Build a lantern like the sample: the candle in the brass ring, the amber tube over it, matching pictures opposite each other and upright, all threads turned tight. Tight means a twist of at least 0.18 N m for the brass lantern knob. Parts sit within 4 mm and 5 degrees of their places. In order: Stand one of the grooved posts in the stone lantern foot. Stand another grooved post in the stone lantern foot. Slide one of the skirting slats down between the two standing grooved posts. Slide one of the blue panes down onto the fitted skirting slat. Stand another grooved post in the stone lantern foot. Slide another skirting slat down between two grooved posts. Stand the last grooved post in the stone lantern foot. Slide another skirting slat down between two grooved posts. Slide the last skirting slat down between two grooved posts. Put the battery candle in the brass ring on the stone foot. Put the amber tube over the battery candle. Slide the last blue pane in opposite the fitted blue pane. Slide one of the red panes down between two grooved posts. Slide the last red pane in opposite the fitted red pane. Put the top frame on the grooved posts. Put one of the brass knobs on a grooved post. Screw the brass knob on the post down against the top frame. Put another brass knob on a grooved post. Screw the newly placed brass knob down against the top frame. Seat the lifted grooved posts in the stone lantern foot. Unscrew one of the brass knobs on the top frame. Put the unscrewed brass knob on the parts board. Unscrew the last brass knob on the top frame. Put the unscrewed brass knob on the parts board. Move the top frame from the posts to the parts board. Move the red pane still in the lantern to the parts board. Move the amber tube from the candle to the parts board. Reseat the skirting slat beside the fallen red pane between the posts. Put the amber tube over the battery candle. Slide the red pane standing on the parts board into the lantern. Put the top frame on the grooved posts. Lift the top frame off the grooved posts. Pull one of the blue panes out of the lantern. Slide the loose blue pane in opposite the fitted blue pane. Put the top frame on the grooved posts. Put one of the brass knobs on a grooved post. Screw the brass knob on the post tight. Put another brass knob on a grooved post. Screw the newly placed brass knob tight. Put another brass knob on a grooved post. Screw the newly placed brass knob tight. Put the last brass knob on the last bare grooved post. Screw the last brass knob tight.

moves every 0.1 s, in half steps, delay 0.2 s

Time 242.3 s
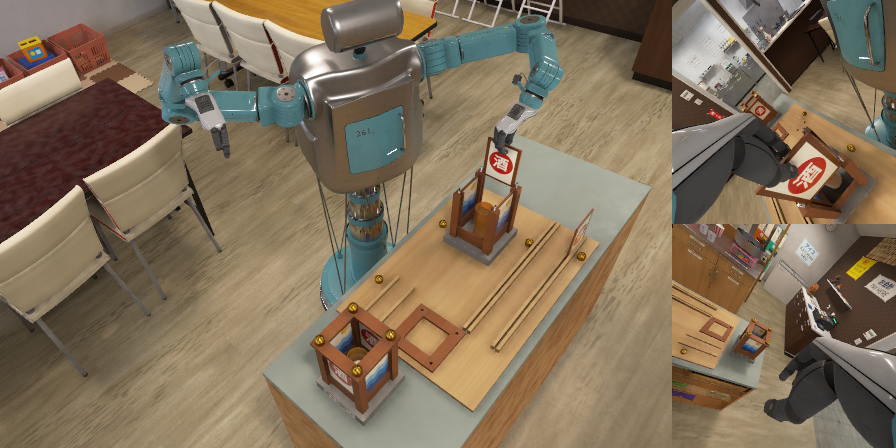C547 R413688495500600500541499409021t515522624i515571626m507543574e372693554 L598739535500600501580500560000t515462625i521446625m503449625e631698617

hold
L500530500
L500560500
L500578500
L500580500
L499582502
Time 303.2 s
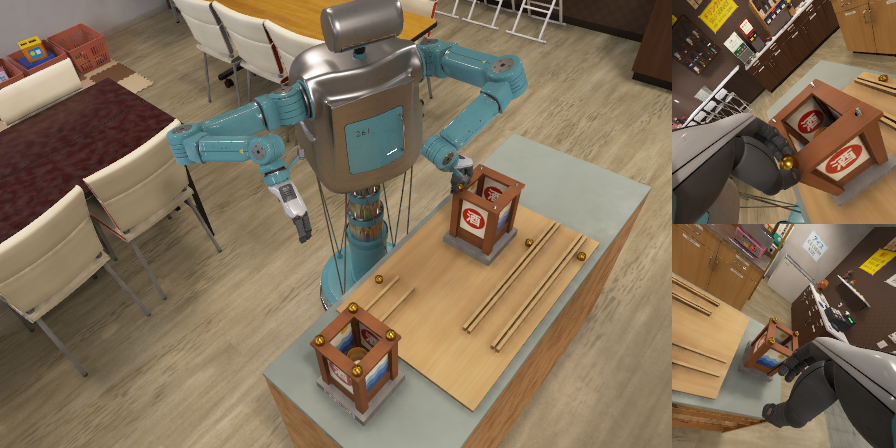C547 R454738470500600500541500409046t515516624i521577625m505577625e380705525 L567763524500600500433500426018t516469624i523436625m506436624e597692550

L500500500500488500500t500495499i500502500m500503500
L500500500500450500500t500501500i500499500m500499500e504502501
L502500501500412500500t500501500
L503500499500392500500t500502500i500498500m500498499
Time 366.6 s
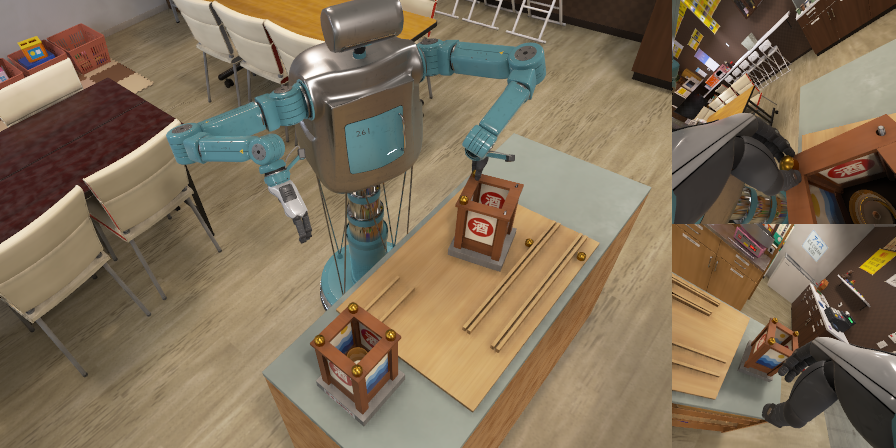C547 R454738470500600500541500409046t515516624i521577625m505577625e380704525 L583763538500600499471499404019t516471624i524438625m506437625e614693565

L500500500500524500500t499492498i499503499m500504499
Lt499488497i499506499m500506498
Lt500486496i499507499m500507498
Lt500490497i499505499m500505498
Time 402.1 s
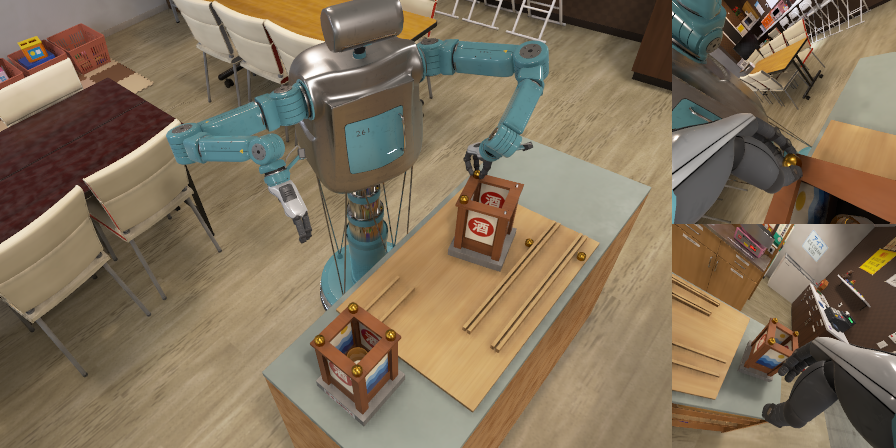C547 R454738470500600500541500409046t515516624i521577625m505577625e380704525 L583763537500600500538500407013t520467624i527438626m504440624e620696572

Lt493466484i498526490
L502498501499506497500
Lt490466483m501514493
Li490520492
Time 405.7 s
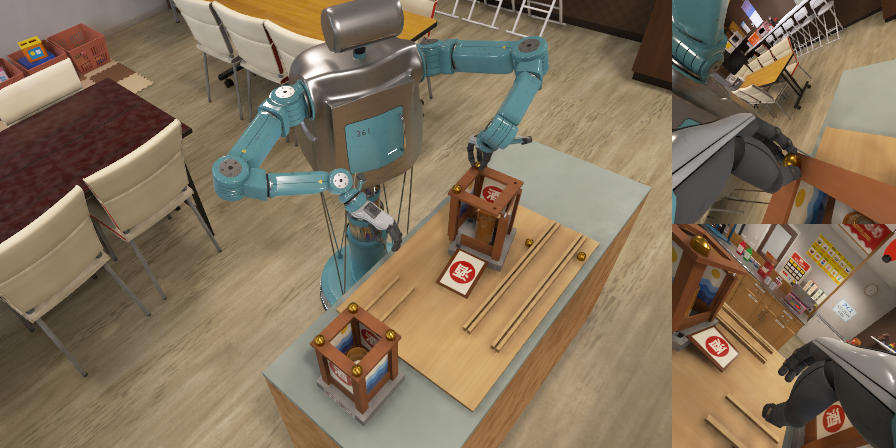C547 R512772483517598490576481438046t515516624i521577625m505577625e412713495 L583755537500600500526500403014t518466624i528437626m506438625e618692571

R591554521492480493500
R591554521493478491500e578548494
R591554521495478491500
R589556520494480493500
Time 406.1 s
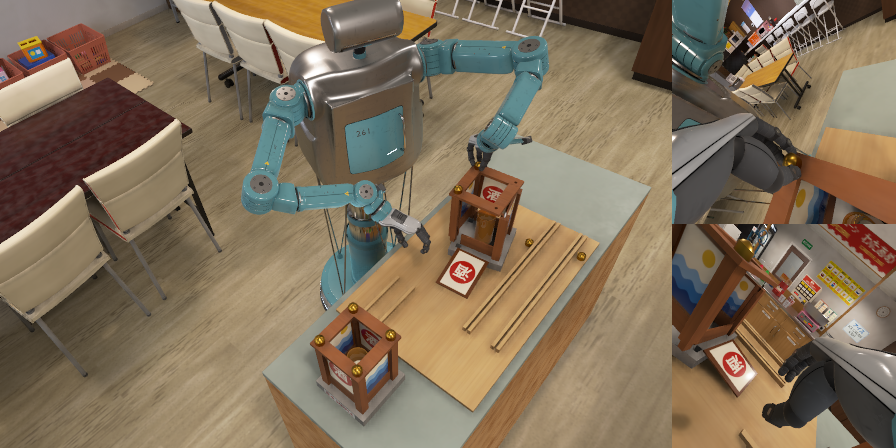C547 R532784487524597489583474451046t515516624i521577625m505577625e429723491 L583755537500600500526500403014t518466624i527437626m506439625e618692571

R585556518492480493500
R570556514494484493500
R548558508495490496500
R525558503497494497500e527540519
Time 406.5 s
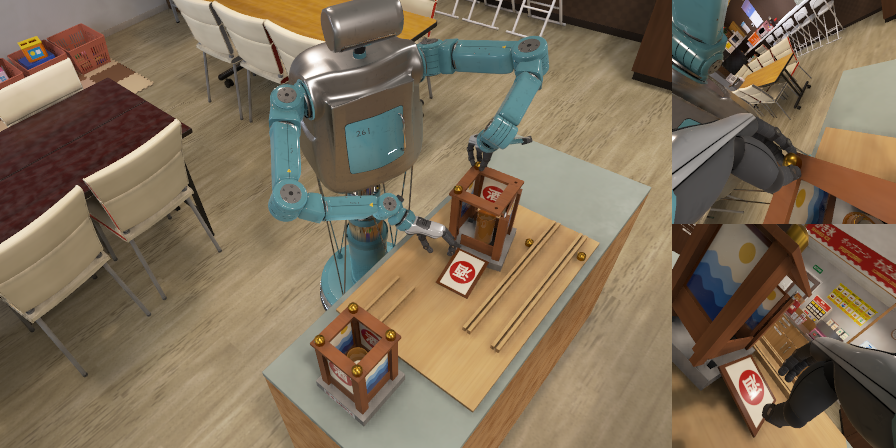C547 R551796492530595489588468466046t515516624i521577625m505577625e445733492 L583755537500600500526500403014t518466624i527436626m506439625e618692571

R509554499
R501534498
R498512499
R500500500
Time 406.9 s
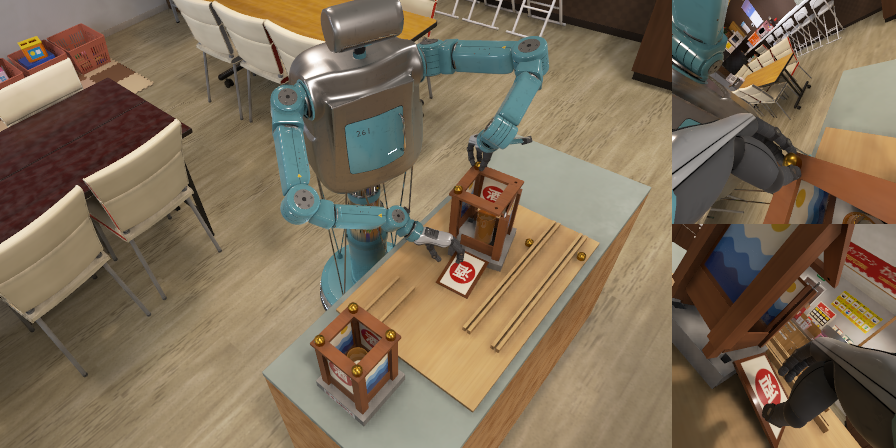C547 R556807493532594489589466470046t515516624i521577625m505577625e452742496 L583755537500600500526500403014t518466624i527436626m506439625e618692571

hold
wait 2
Li495519493
hold
hold
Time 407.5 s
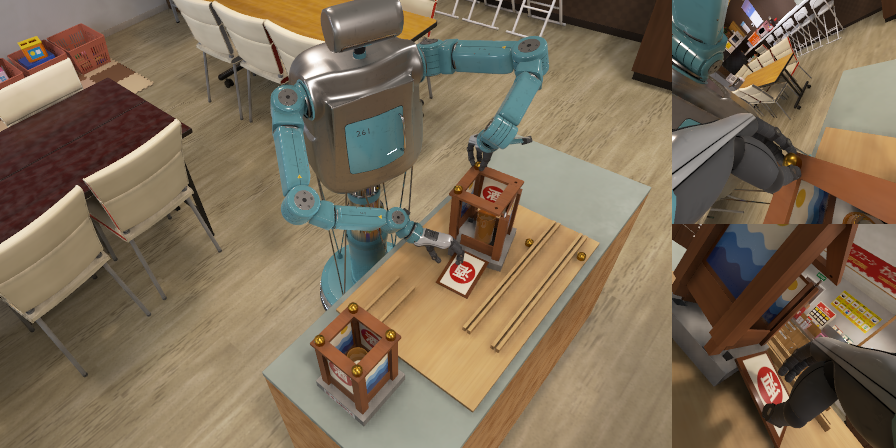C547 R556808493533594489589466470046t515516624i521577625m505577625e452743496 L583755537500600500526500403014t518466624i527437626m506439625e618692571

Li494516494
hold
hold
hold
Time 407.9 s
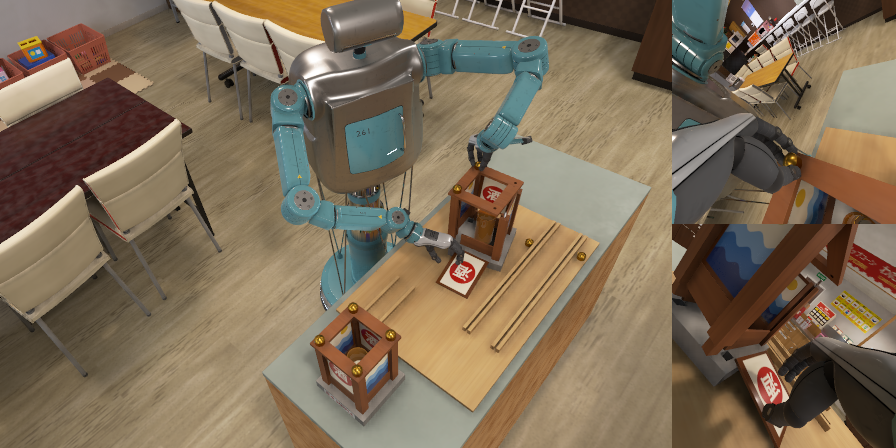C547 R556808493533594489589466470046t515516624i521577625m505577625e452743496 L583755537500600500526500403014t518466624i529437626m506438625e618692571

R499492504514502497500t500498500i500502500m499503500
R497482507529502492500
R497478507534502490500
R499478508536504490500
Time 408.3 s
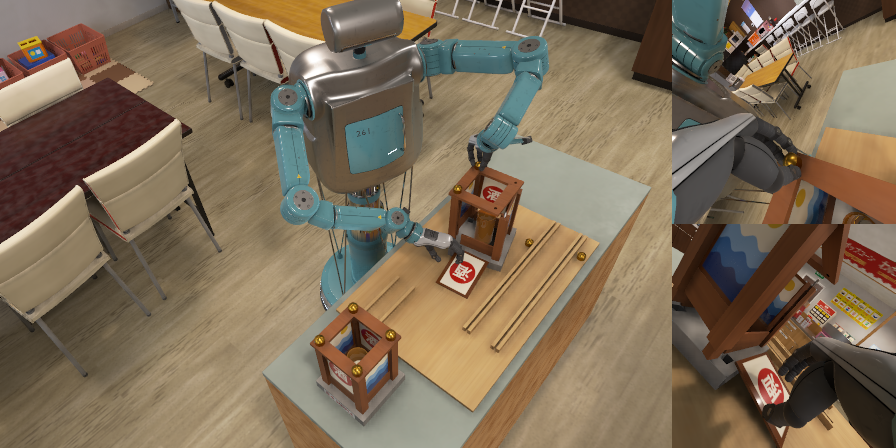C547 R556807493534594495588466466048t515516624i521578625m504578625e452743496 L583755537500600500526500403014t518466624i529437626m506438625e618692571

R498480510536504490500
R498480510536502490500
R496480509536502490500
R498480510536504490500
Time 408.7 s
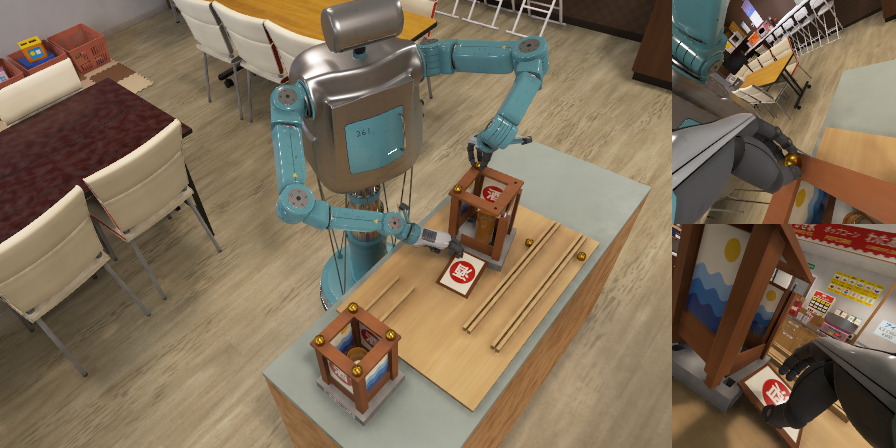C547 R556802496541589518585470456050t515515624i521579625m504580625e449740494 L583755537500600500526500403014t518466624i529437626m506438625e618692571

R498482510534504490500
R498480510534502490500
R496482509536502490500
R498482510536504490500
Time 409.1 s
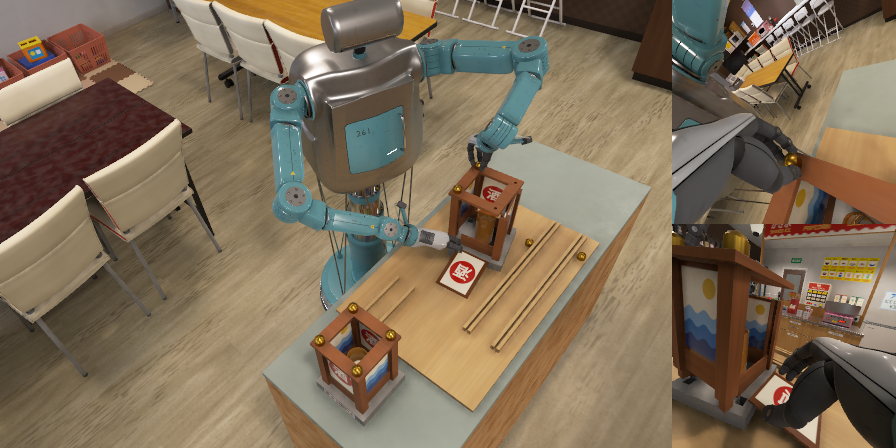C547 R556798499548578539582477447050t515515624i521579625m504580625e448737493 L583755537500600500526500403014t518466624i529437626m506438625e618692571

R497482512536504490500
R497482512534502490500
R497482512534502490500
R499484513536502490500
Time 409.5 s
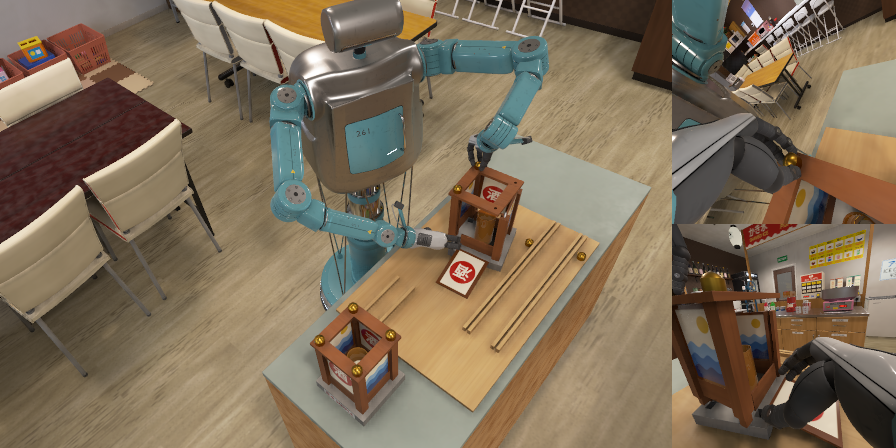C547 R556793502554562557579486440050t515515624i521579625m504580625e447734492 L583755537500600500526500403014t518466624i529437626m506438625e618692571

R500484515536504490500
R502486518534504490500
R509494525527502491500
R519502529517500496500
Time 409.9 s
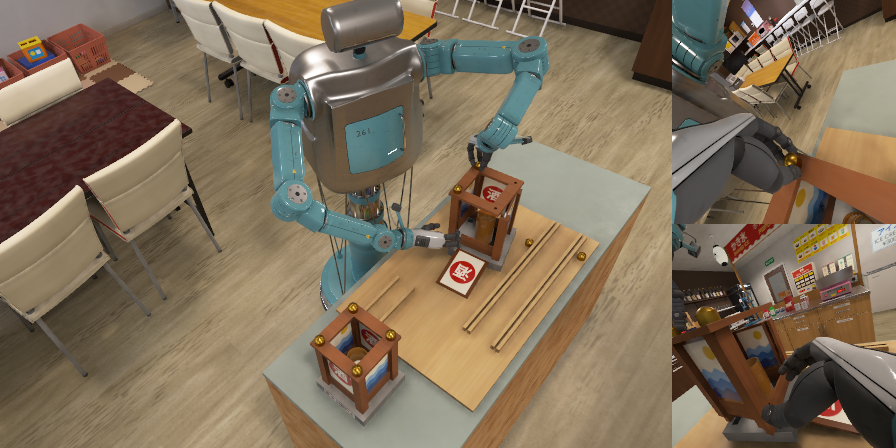C547 R556789505559544568577495437050t515515624i521579625m504580625e448734492 L583755537500600500526500403014t518466624i529437626m506438625e618692571

R515502521509500499500
R505502509503500499500
R500500500
hold
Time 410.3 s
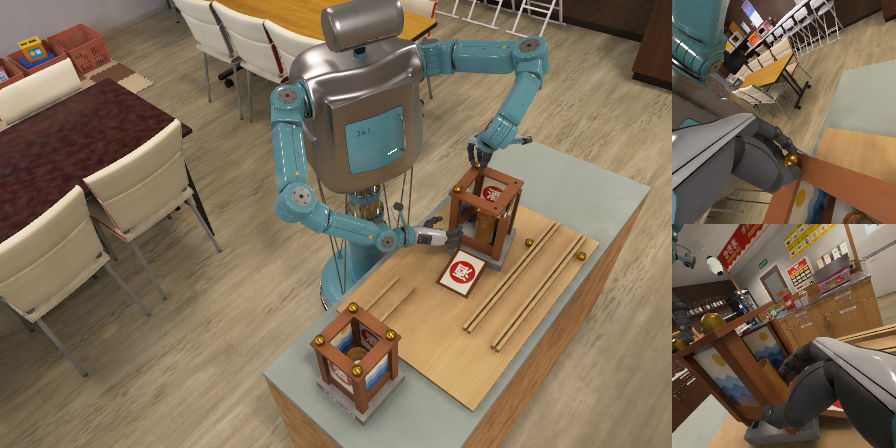C547 R559788510561531573576502436050t515515624i521579625m504580625e450737493 L583755537500600500526500403014t518466624i529437626m506438625e618692571

hold
hold
hold
R506490507
R512484513
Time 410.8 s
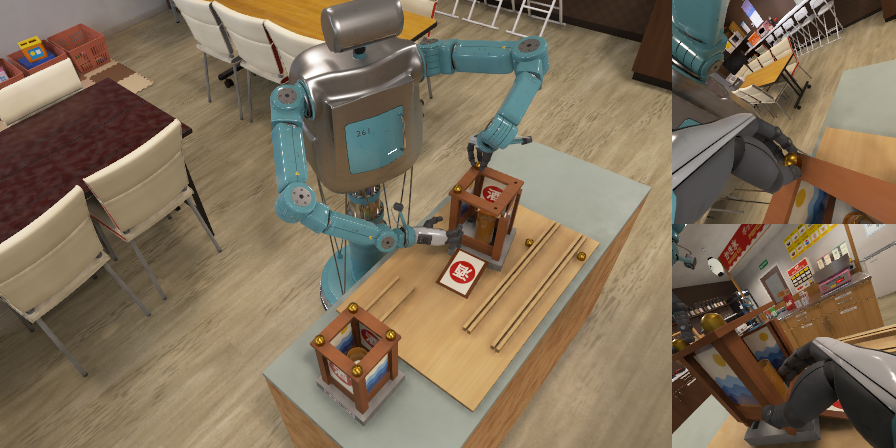C547 R559788510561531573577501436050t515515624i521579625m504580625e450738493 L583755537500600500526500403014t518466624i529437626m506438625e618692571

R514488514
R513498516
R514504518
R515506517
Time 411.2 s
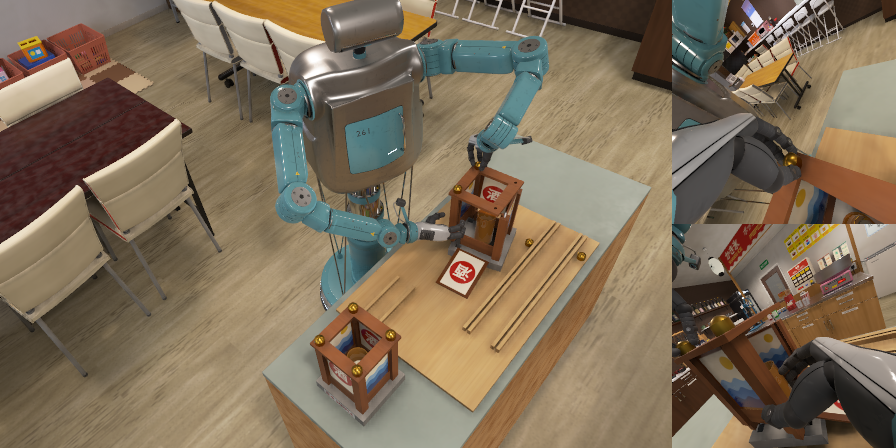C547 R561786513561531573577501436050t515515624i521579625m504580625e450738494 L583755537500600500526500403014t518466624i529437626m506438625e618692571

R509504510
hold
hold
hold
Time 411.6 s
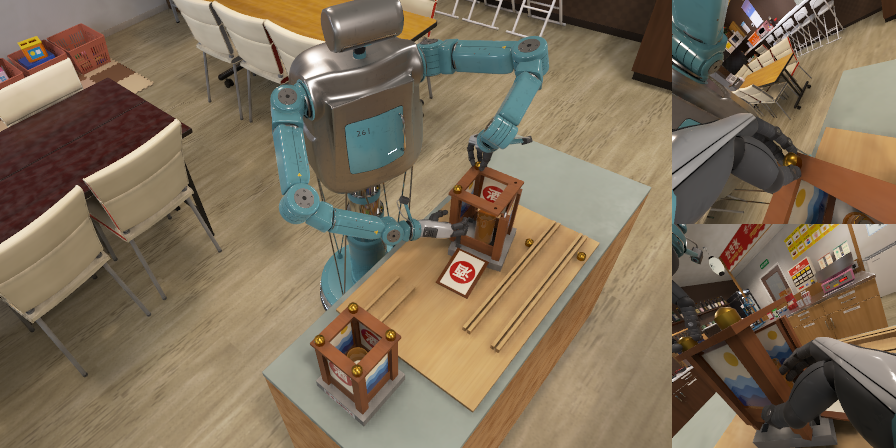C547 R563787516561531573577501436050t515515624i521579625m504580625e452740495 L583755537500600500526500403014t518466624i529437626m506438625e618692571

Rt500505500i500495500m500495500
hold
Rt500505500m500495500
Rt500504500i500496500m500495500
Rt500503500i500496500m500495500
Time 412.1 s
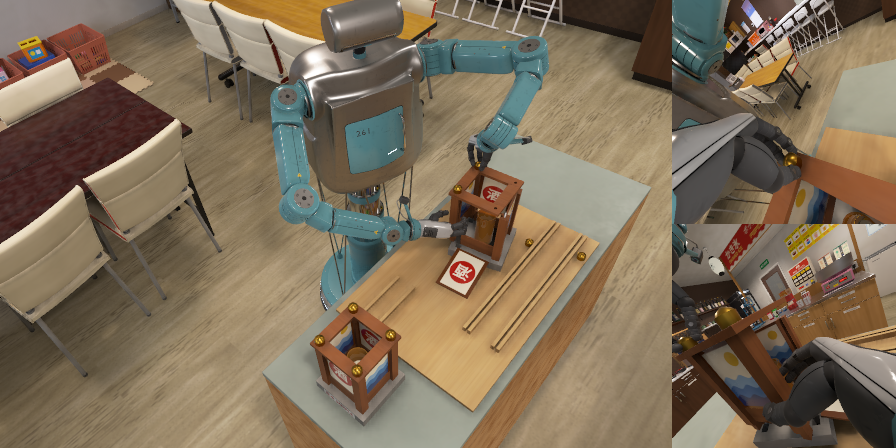C547 R563787516561531573577501436043t515518624i521575625m504576625e452740495 L583755537500600500526500403014t518466624i529437626m506438625e618692571

Rt500503500i500496500m500495500
Rt500503500i500496500m500495500
Rt500503500i500496500m500495500 Lt504466483
Rt500504500i500496500m500495500
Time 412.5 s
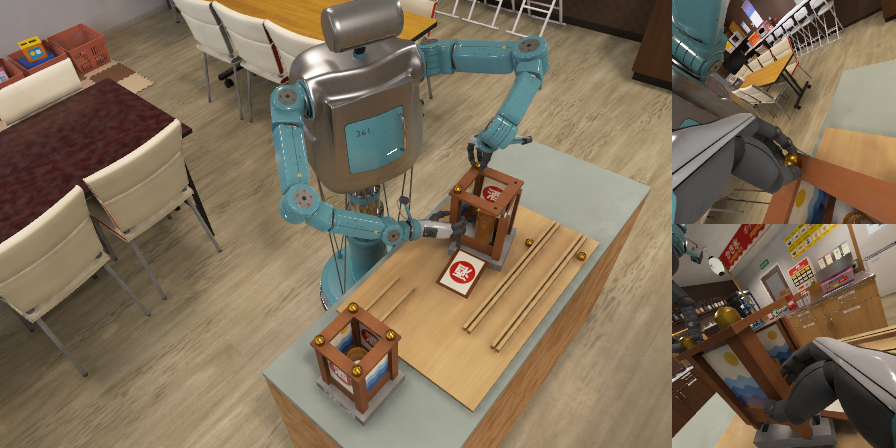C547 R563787515561531573577501436033t515522624i521570625m504570625e452740495 L583755537500600500526500403014t518466624i529437626m506438625e618692571

Ri500496500m500495500
Rt500504500i500496500m501500500
Rt500504500i500496500m500501500
Rt500504500i500496500
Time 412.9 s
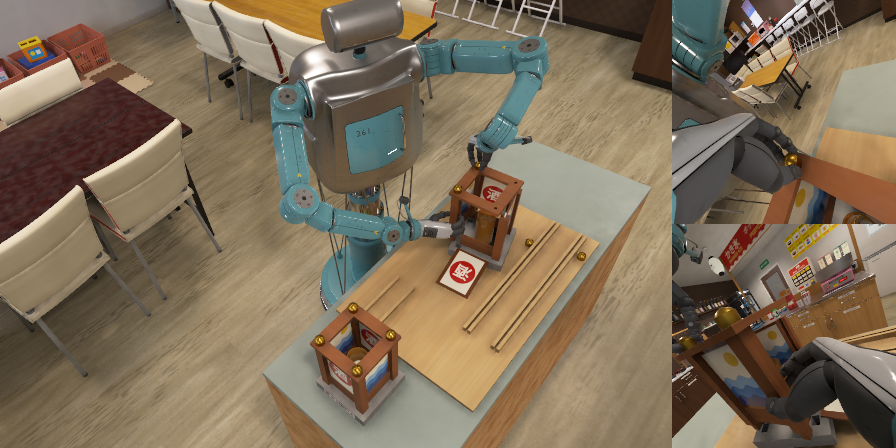C547 R563787515561531573577501436025t515526624i521565625m504564626e452740495 L583755537500600500525500403014t519466624i529437626m506438625e618692571

Rt500504500i500501500
Rt500506499i500496499m500497499
Rt501513496i500490497m500494498
Rt502519494i500485495m501492497
hold
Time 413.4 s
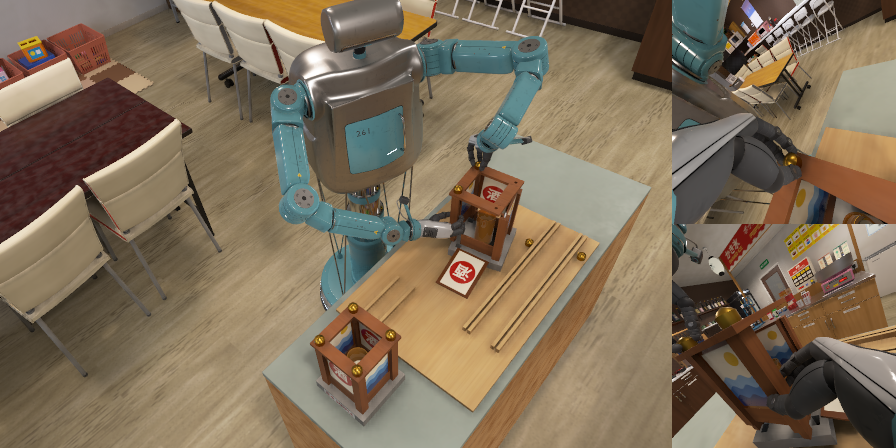C547 R563787515561531573577501436021t515529624i521564625m504565625e452740495 L583755537500600500525500403014t519466624i529437626m506438625e618692571

Rt502519493i499485495m500492497
hold
Rt501519494
Ri500486496
hold
R500500500
R503500499499496502500 L501498503497498501500
R504500500 L503498503497496501500
R506500500497494501500 L505500504497494501500
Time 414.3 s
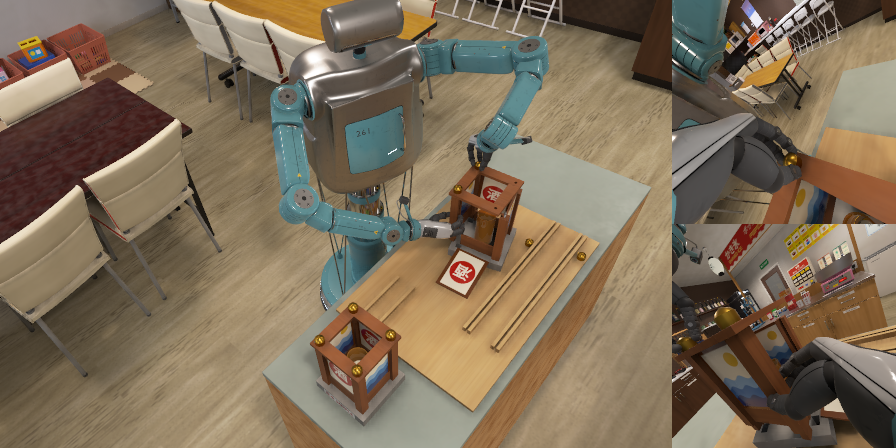C547 R563787515561531573576501435019t515529624i521562625m504563625e452741495 L583755537500600500525500403014t519466624i529437626m506438625e618692571

R506500500
R505498498499496502500 L503498503498496499500
R504498500499494502500 L503498503498496499500
R504498500 L503498503498494499500
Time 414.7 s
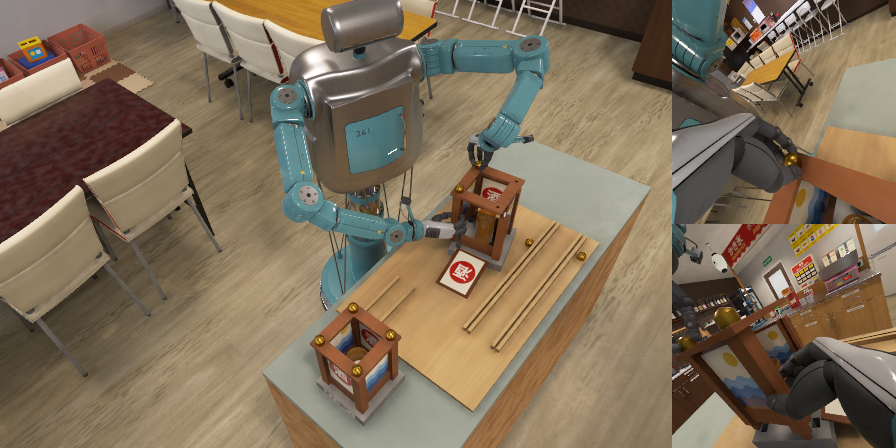C547 R564787515558532574578501438019t516529624i521562625m504563625e455738494 L583755538499600499528500404014t519466624i529437626m506438625e619692573

R504500500498496499500 L503500503497494501500
R504500500498494499500t502521493i499487495m501494498 L503500503
R506500500497494501500 L503500503498496499500
R507498498499496502500 L503500503498496499500
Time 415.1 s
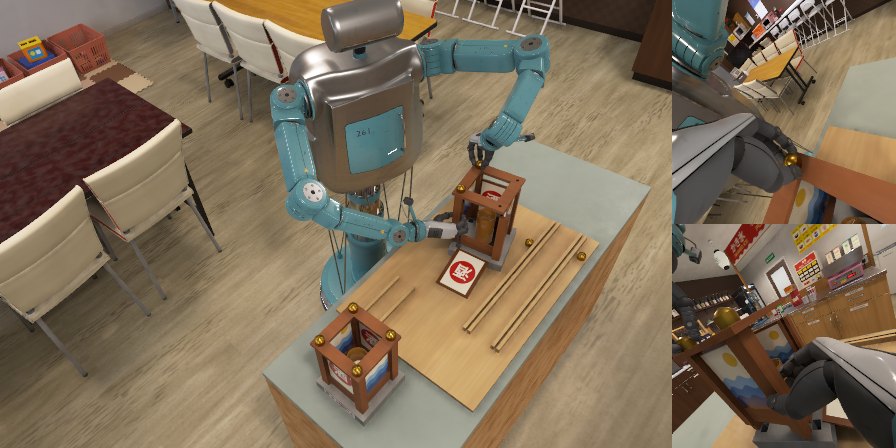C547 R565787515556533576580501440019t515529624i521562625m504563625e458735493 L584755539499600499532499405014t519466624i529437626m506438625e620692574

R504498500499496502500 L501498503498496499500
L500498500
hold
L500498500498500499500
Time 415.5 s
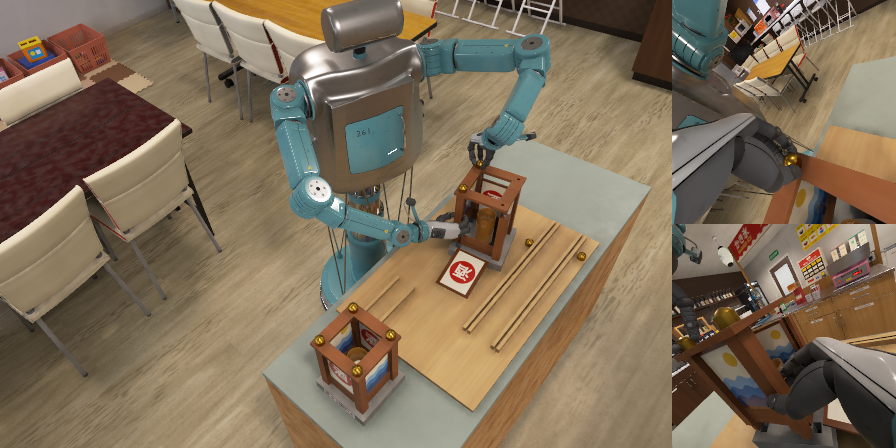C547 R567787515553534578582501443019t516529624i521562625m504563625e461733493 L584756539498600498534499406014t519466624i529437626m506438625e621693576

hold
hold
hold
hold
